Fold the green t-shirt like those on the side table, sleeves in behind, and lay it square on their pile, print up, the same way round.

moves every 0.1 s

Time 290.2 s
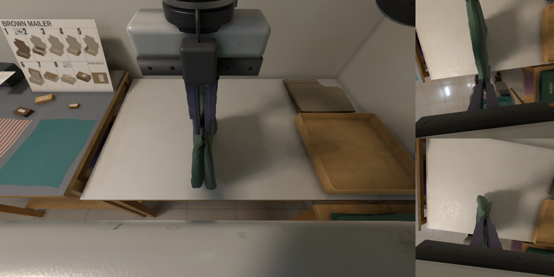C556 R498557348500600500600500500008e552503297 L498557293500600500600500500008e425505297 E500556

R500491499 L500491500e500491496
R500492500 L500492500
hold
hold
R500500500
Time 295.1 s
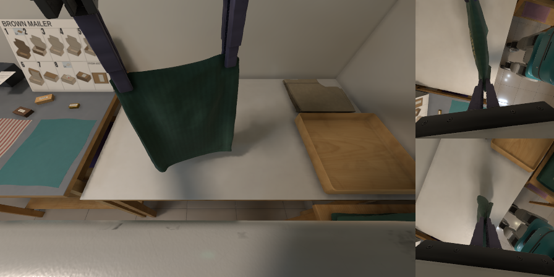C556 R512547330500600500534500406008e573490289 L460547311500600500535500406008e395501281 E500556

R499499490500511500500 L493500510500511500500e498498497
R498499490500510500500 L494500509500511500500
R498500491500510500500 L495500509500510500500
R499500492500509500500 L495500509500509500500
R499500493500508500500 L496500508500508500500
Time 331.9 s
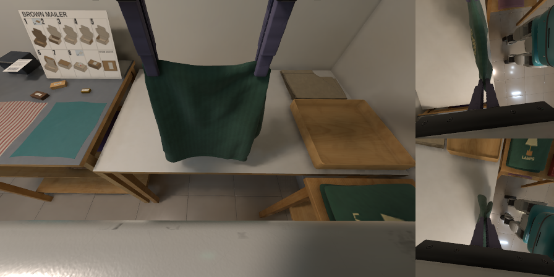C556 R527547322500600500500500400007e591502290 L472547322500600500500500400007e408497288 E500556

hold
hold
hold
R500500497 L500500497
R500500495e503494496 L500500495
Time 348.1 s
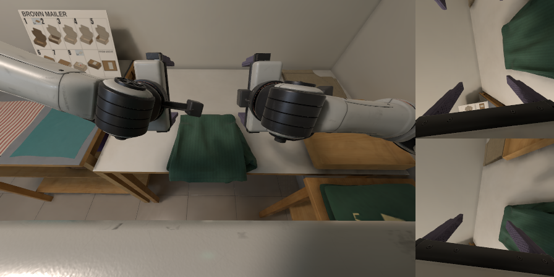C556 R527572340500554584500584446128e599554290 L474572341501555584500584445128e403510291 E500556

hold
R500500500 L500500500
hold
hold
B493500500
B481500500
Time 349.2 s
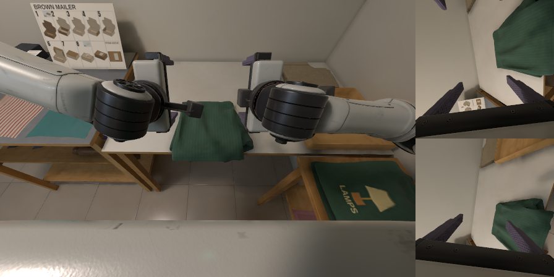C556 R527572340500554584500584446128e599554290 L474572340501554584500584446128e403510291 E500556

B442500500
B447500500
B455500499
B465500499
B478500500
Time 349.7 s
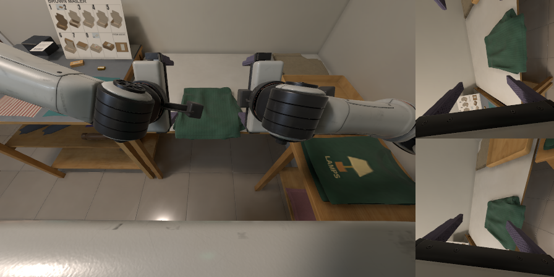C556 R527572340500554584500584446128e599554291 L474572341501554584500584446128e403510292 E500556

hold
hold
hold
hold
hold
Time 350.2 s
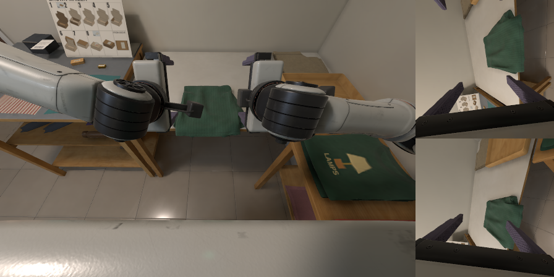C556 R527572340500554584500584446128e599554290 L474572340501554584500584446128e403510291 E500556

hold
hold
hold
R500503500 L500503500
R500508500e500508500 L500508500e500508500
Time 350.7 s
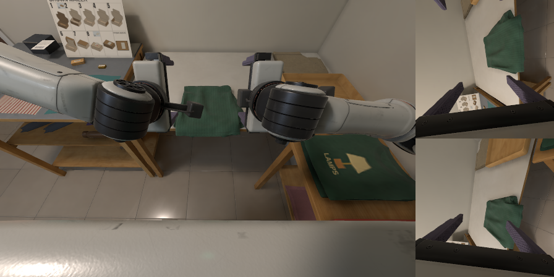C556 R527572340500554584500584446128e599554290 L474573340501554584500584446128e403511292 E500556

R500514500e500515500 L500514500e500515499
R500519500e500520500 L500519500e500519500
R500523500e500521499 L500522500e501521501
R500524500e501522499 L500524500e501523502
R500522500e500521499 L500522500e500521501
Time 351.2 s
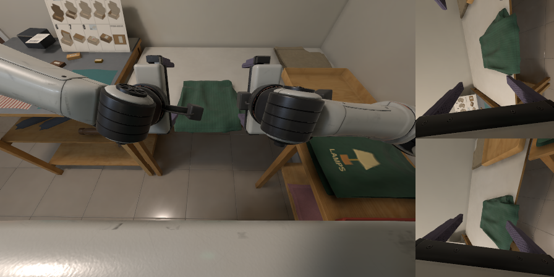C556 R527574340500554584500584446128e599555290 L474574340501554584500584446128e403511292 E500556

R500518500e500518500 L500519500e500518500
R500518500e500518500 L500519500e500518500
R500518500e500518500 L500518500e500519500
R500518500e500518500 L500518500e500518500
R500517500e500518501 L500517500e500517500
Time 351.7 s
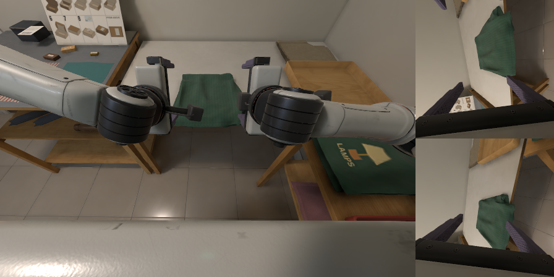C556 R527574340500554584500584446128e600555290 L474574340501554584500584446128e404512292 E500556

R500519500e500519500 L500519500e500519500
R500519500e500519500 L500519500e500519500
R500518500e500518501 L500518500e500518500
R500518500e500518501 L500518500e500519499
R500520500e500521501 L500520500e500521500
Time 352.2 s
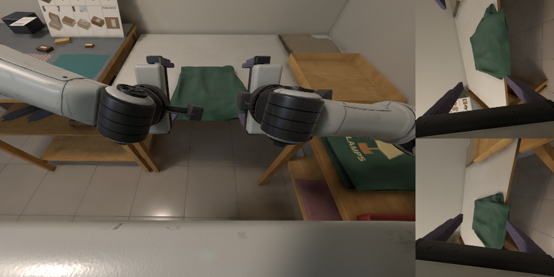C556 R527574340500554584500584446128e600554290 L474574340501554584500584446128e404511292 E500556

R500522500e500522500 L500522500e500522500
R500522500e500522500 L500522500e500522500
R500522500e500522500 L500522500e500522500
R500519500e499521501 L500519500e500520500
R500515500e499518502 L500515500e499517498
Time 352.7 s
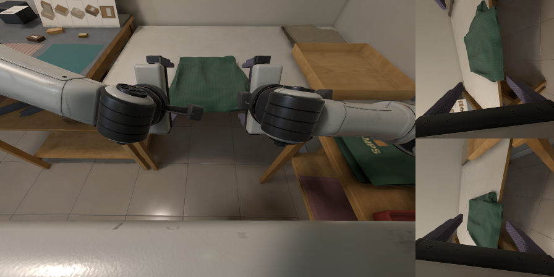C556 R527574340500554584500584446128e599556290 L474574340501554584500584446128e403512292 E500556

R500509500e499512502 L500509500e499511498
R500504500
hold
hold
L500502500
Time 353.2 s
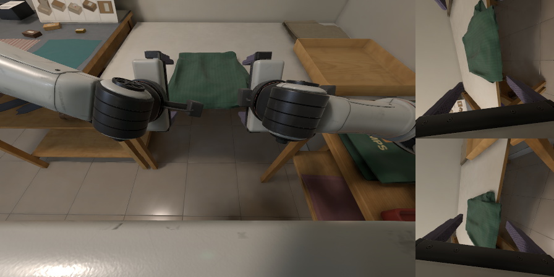C556 R527572340500554584500584446128e599554290 L474572340501554584500584446128e403510291 E500556

hold
R500501500 L500501500
R500504502 L500505501
R500508503499500500500 L500509503499500500500
R500512505498500500500 L500512505498500500500
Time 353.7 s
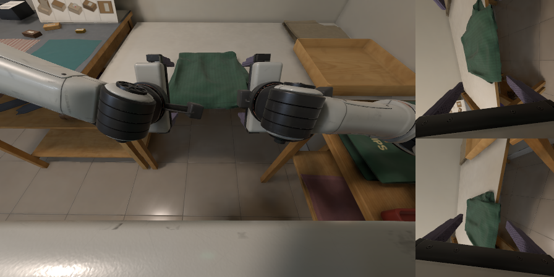C556 R527574341500555584500584445128e599554290 L474574341501555584500584445128e403511292 E500556

R499515506498500500500 L500514505498500500500
R500517506497500500500 L500516506497500500500
R500517506497500500500 L500518507497500500500
R500518507497500500500 L499519507497500500500
R499519507497500500500 L500519507497500500500
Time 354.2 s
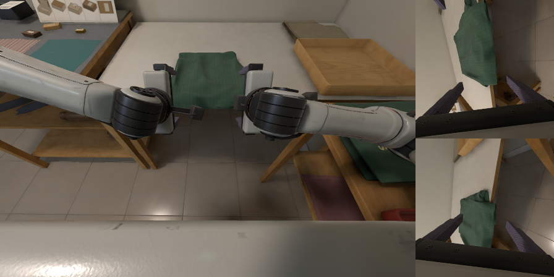C556 R527582344500559581500581441128e600558288 L474582344500558581500581442128e404516293 E500556

R499519507498500500500e501503498 L500518507497500500500
R499519507498500500500 L500518506
R500516507498500500500 L499517506498500500500
R500515505497500500500 L500515505498500500500
R500512504 L500512504498500500500
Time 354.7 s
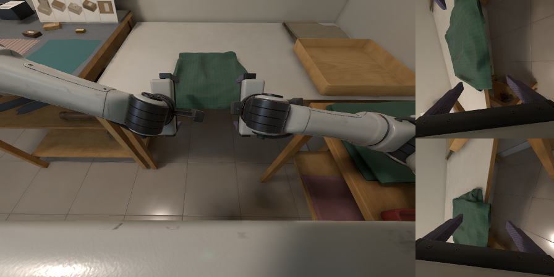C556 R527592348501563578500578437128e600560287 L474592348500562578500578438128e405521295 E500556

R499509504499499501500 L500510503498501500500
R500505502 L500506502
R500502500499500500500
R500500500
hold
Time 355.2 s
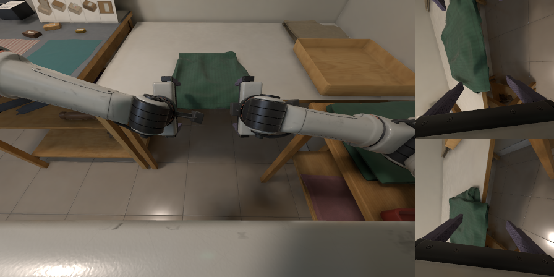C556 R526595349500564577500577436128e600561287 L474595349501564577499577436128e404522295 E500556

hold
R500500500
R499501501 L500501501
R499504503 L501503503e505499502
R499507504 L501506505
R498508505 L502507506
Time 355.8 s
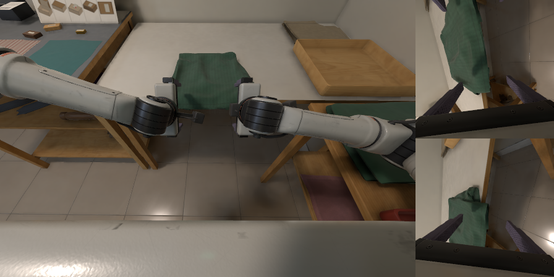C556 R526597350500564577500577436128e600562287 L474597351501564577500577436128e405523296 E500556

R497508507501500500500 L502508507500499500500
R498507509 L502506509
R499506509 L502505510
R499503510 L502503511
R499501512 L502501512
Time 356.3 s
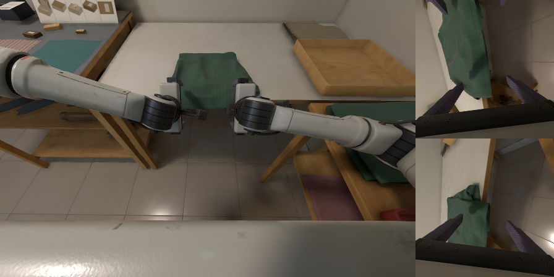C556 R525600356501563577500577437128e598564287 L475600356500564577500577436128e408525297 E500556

R499500513 L502500513
R499500513 L501501514
R500500513 L501501514
R500500514 L500500515
R500500514e497495505 L499500515
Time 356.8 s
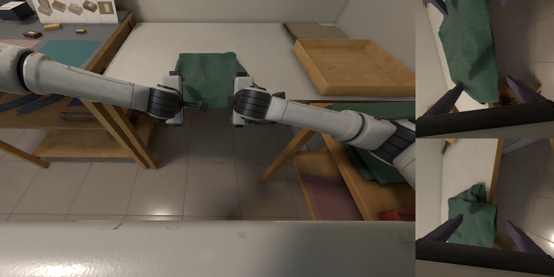C556 R525600363500563577500577437128e596563288 L476600364500564577500577436128e409526298 E500556

R500500513 L499500514e504497501
R501500512 L499499513e504496501
R501500510 L499499511e503499501
R501500509 L499501510e502502501
R501499507 L500500507
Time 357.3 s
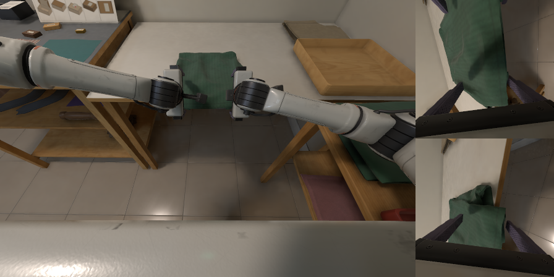C556 R525600369500563577500577437128e595561290 L475600370500564577500577436128e410524298 E500556

hold
hold
hold
R500499499 L499499499
R500497498 L499497498
R500495498 L500495498
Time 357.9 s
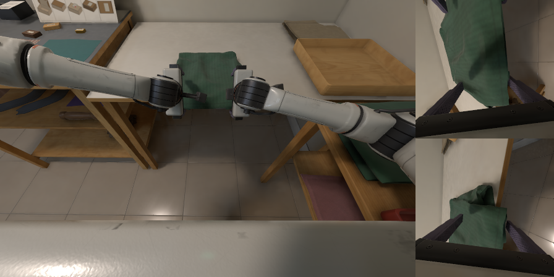C556 R525599369500563577500577437128e595560290 L475599370500564577500577436128e410524298 E500556

R500494497 L500494497
R500493497 L500493497
R499492497499500500500 L500492498
R500491498 L500491498
R500490499 L500490498500501500500
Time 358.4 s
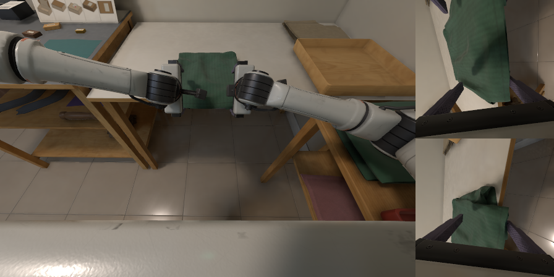C556 R525595367500564577500577436128e596559290 L475595369500564577500577436128e409522297 E500556

R500490499 L500490499
R500490500 L500490500
R499489500 L500489501
R499490500 L500489500
R500491500 L500490500
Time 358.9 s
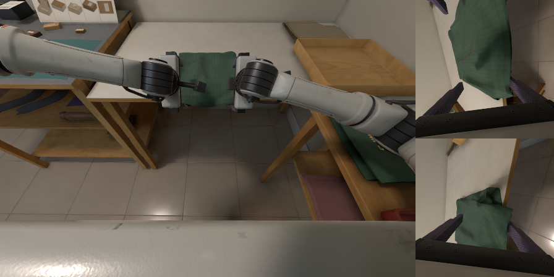C556 R525589367500564577500577436128e595557291 L475589369501564577500577436128e408519296 E500556

R501491500 L500491500
R500492500 L500493500
R500494500 L500494500
R500497500
hold
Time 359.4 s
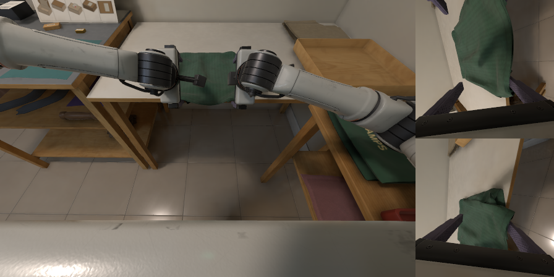C556 R525586367500564577500577436128e595555292 L475586369501564577499577436128e407517295 E500556

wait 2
R500501499500500500492 L500501499500500500491
R500503498500500500483 L500503498500500500483
R500504497 L500504497
R500504497500500500475 L500504497500500500476
R500503497 L499503497
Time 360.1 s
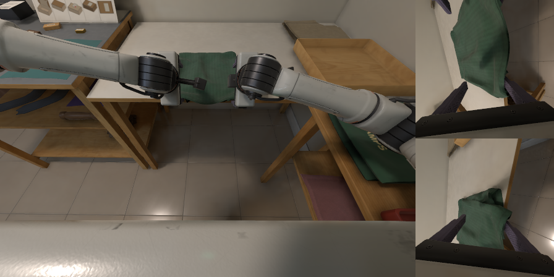C556 R525587366500564577500577436103e596556291 L475587368501564577499577436103e407518296 E500556

R500503497500500500491 L499504497500500500491
R500503497 L500504497
R500503498500500500492 L501504497500500500492
R500503498 L501503497
R500504497500500500491 L500503497500500500491
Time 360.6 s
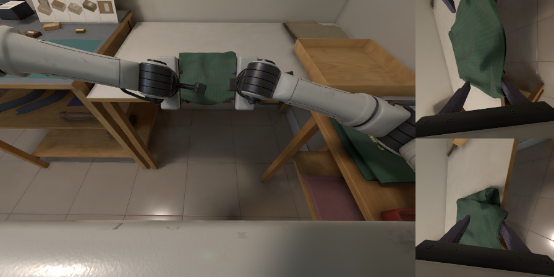C556 R525589365500564577500577436086e596557291 L475589366501564577500577436086e407519296 E500556

R500504497 L500503497
R500504497500500500492 L499504498500499500492
R500503497e501498500 L500504498
R500503497500500500491 L500504497500500500491
R500503497 L500503496
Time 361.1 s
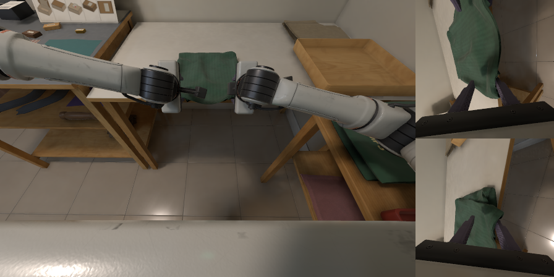C556 R525591363500564577500577436060e597557290 L475591364500564577500577436060e407520296 E500556

R500504497500500500491 L500503497500500500491
R501504498 L500503498e503499501
R501503498500500500492 L500504497500500500492
R500503497 L500503497
R499504497500500500491 L500504497500500500491
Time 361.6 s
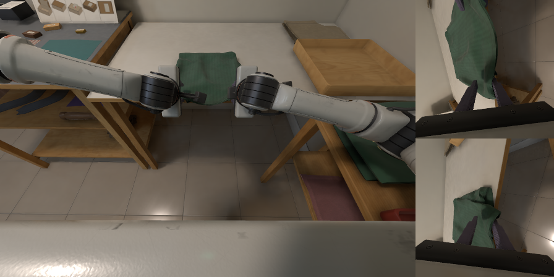C556 R525593362500564577500577436043e597559290 L475593363500563577500577437043e407520296 E500556

R500504497 L500504497
R500503497500500500492 L500504497500500500492
R500503497 L500503497
R500504497500500500490 L500503497499500500490
R500504498 L500504497
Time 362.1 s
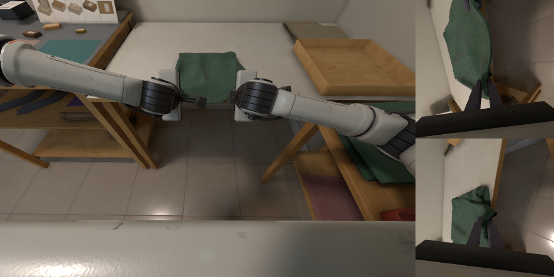C556 R525595360500564577500577436016e597560289 L475595361500564577500577436016e407521296 E500556

R500503498500500500492 L500504497500500500492
R500503497 L499504497
R500503497 L500504497
R500504497 L500504497
R500504497 L500504497
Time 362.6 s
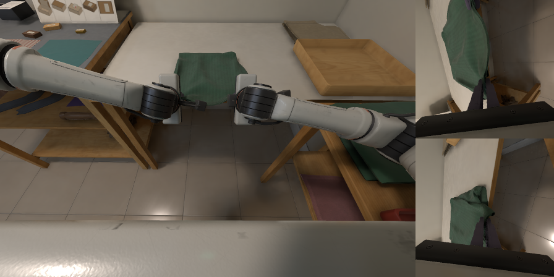C556 R525596359500564577500577436007e598561288 L475597360500563577500577437009e407523297 E500556

hold
hold
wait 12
R500500500 L500501499
R500496500e499494502 L500497499e502493500
R500490500e499488502 L500491500e502487500
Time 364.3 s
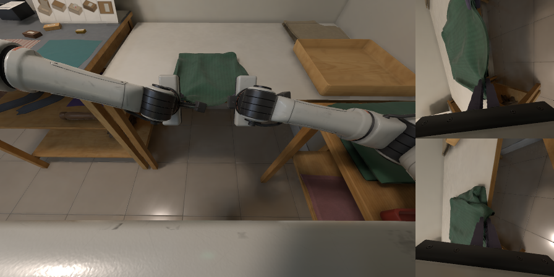C556 R525597358500564577500577436007e598561288 L475597359500563577500577437008e407522297 E500556

R500484500e499484501 L500485500e501484500
R500478500e499481501 L500479500e500481500
R500477500500500500495e498480501 L500477500e499480500
R500478500e498480501 L500477500e500480500
R500481500e499481500 L500481500e501481500
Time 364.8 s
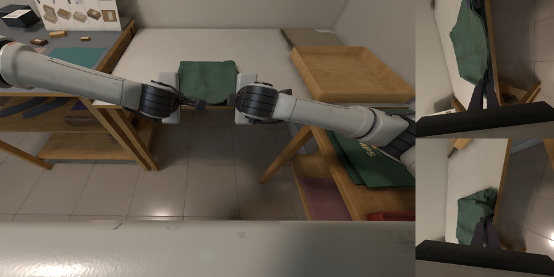C556 R525595358500564577500577436007e598560289 L475595359500564577500577436008e407521296 E500556

R500482500e499481500 L500482500e501482501
R500481500e499480500 L500481500e501481501
R500479500e499480500 L500479500e501479500
R500479500e499480501 L500479500e500480500
R500481500e499481501 L500481500e500482500
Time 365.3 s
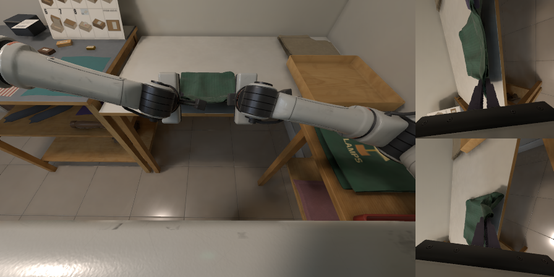C556 R525595358500564577500577436005e598559289 L475595359500564577500577436008e407520296 E500556

R500482500e499482500 L500482500e500482500
R500482500e499482500 L500483500e501482501
R500481500e499481500 L500482500e501481501
R500481500e500480500 L500481500e501481500
R500481500e500481500 L500480500e500481500
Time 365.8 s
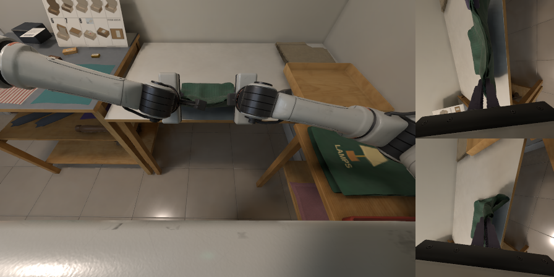C556 R525595358500564577500577436005e598560289 L475596359500564577500577436008e407521296 E500556

R500481500e500481500 L500480500e500481500
R500481500e499481500 L500481500e500481500
R500481500e499481500 L500481500e501481500
R500481500e500481500 L500482500e501481500
R500484500e500482500 L500484500e501483501
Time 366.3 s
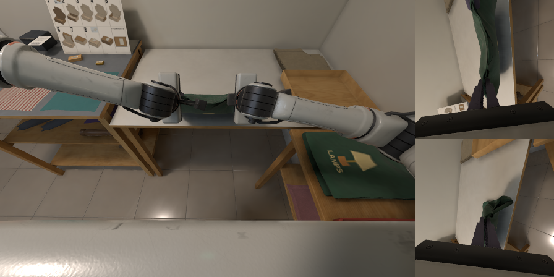C556 R525595358500564577500577436005e598560289 L475596359500564577500577436008e407521296 E500556

R500489500e500486499 L500489500e501487501
Re500493499
hold
hold
hold
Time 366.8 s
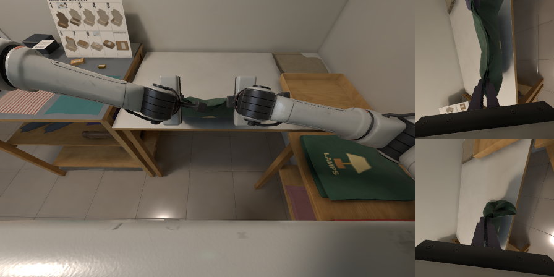C556 R525597358500564577500577436005e598561288 L475597359500564577500577436008e408522297 E500556

hold
hold
hold
hold
hold
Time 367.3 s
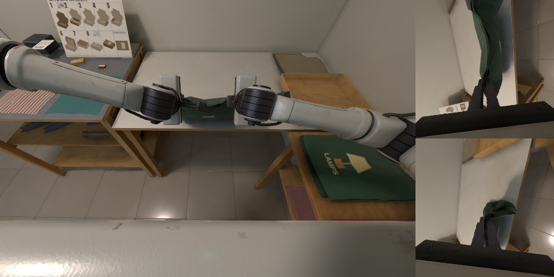C556 R525597358500564577500577436005e598560289 L475597359500564577500577436008e408522297 E500556

hold
hold
hold
hold
hold
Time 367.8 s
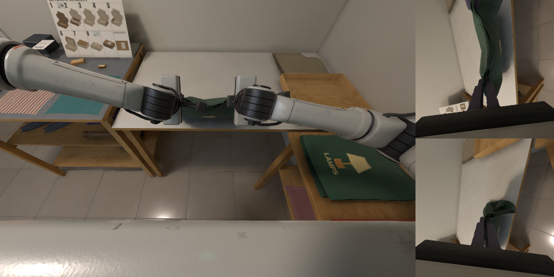C556 R525597358500564577500577436005e598560289 L475597359500564577500577436008e408522297 E500556

hold
hold
hold
hold
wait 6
R500497501499500500500 L500497500499500500500
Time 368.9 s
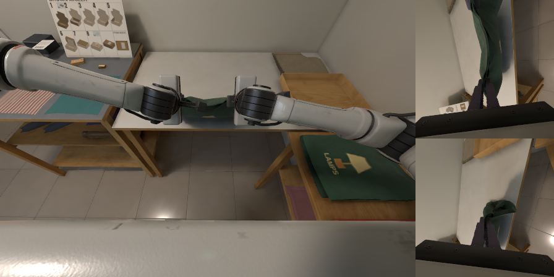C556 R525597358500564577500577436005e598560289 L475597359500564577500577436008e408522297 E500556

R500495502498500500500 L500494502498500500500
R500493503497500500500 L499492504497500501500
R501491504496500500500 L499492504496500501500
R501490505496500500500 L500490504495500500500
R500489505495500500500 L500489504495500500500
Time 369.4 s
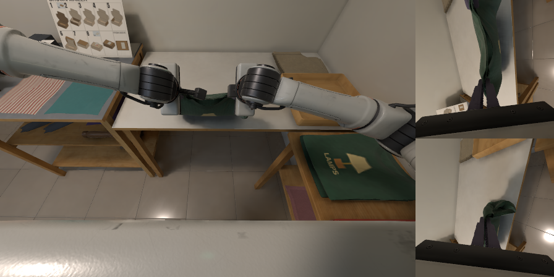C556 R525592360500569572500572431005e597557290 L475593361500569572499572431008e407518296 E500556

R500488504494500500500 L500487505495500500500
R500487505494500500500 L501487505494500500500
R500486505494500500500 L500486505493500500500
R500484505493500500500 L500485505493500500500
R501484505493500499500 L500484504493500500500
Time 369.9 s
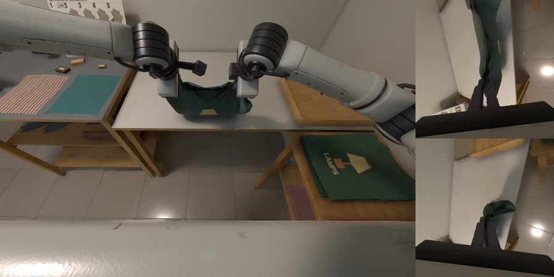C556 R525586363500577564500564423005e594552294 L475586364500577564499564423008e408513295 E500556

R500483504493500499500 L500483504493500500500
R500483503492501500500 L500483503492500500500
R500483503492501500500 L500482502492500500500
R500482501492500500500 L500482501492500500500
R500482500492500500500 L500482500492500500500
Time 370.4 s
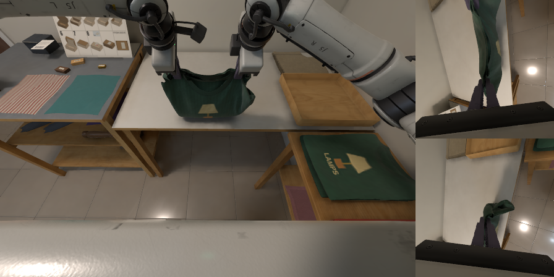C556 R525575364501586551500551414005e588544298 L475575365500586550499550414008e410509294 E500556

R500481499493500500500 L501481498493500500500
R500481498493500500500 L500481498493500500500
R500481498493500500500 L500481498494500500500
R500482499494500500500 L500482498494499500500
R500482499494500500500 L500482498494499500500
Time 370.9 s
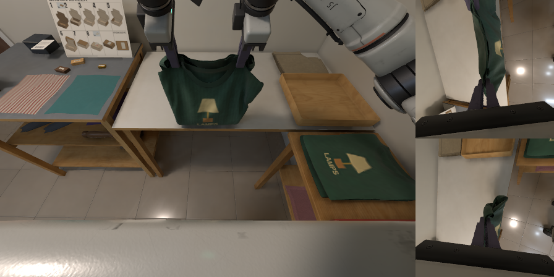C556 R525565364501592539500539408005e583536300 L475565364500592539500539408008e413505294 E500556

R500482499494500500500e492479502 L500482498494500500500
R500483498494500500500e495474501 L500483499494500501500e510491499
R500483498494500500500e496474499 L500484499494500501500
R500484499495500500500e494476499 L500484499495500500500
R500486499495500500500e493479499 L500486498495500500500
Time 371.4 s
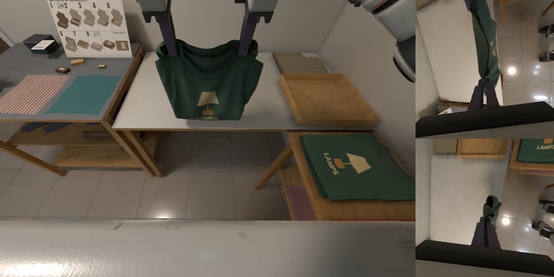C556 R525556363501596529500529404005e579523301 L475556363500596528500528404008e419501295 E500556

R500487499495500500500e492480499 L499487499496500500500
R500487499496500500500e492484499 L500487499496500500500
R500488499497500500500e493487499 L500488498496500500500
R500490498497500500500e495488498 L500490498497500500500
R500492499497500500500e494489498 L500492499498500500500
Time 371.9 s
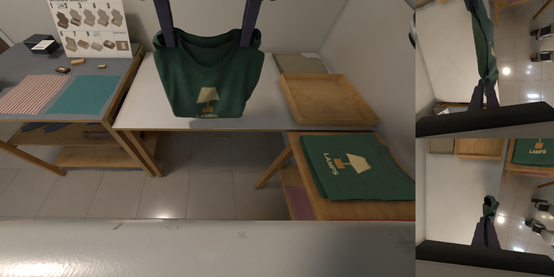C556 R525550362500598522500522402005e575515300 L475550362500598522499522402008e424500295 E500556

R500494499497500500500e493490499 L500494500498500500500
R500496499 L500496500
L500499500
R500500500
hold
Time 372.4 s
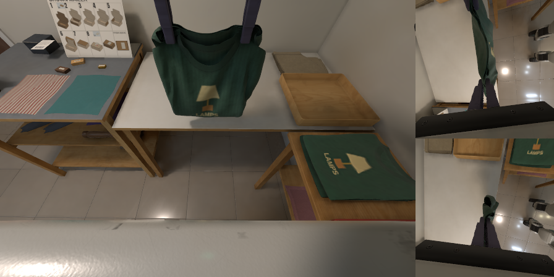C556 R525549362500598520500520402005e574512300 L475549362500598520499520402008e425499295 E500556

hold
hold
hold
hold
hold
hold
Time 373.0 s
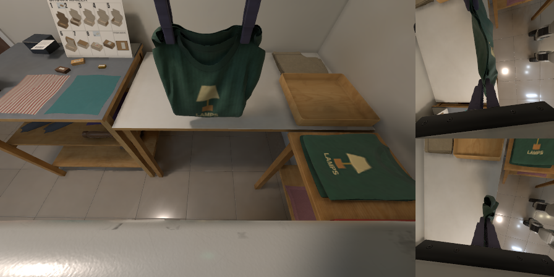C556 R525549362500598520500520402005e574512300 L475549362500598520499520402008e425499295 E500556

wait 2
B503500500
B511500500
B523500500
B534500500
B544500500
